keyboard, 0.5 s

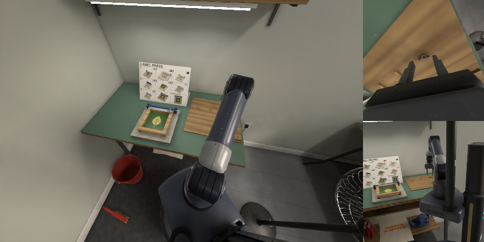R 344 678 662, -1 100 0, 81 1 -59, 49. Base. Camera 729, 0 79 62, 100 0 0

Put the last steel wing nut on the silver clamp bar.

> d1 f2 w1 x3
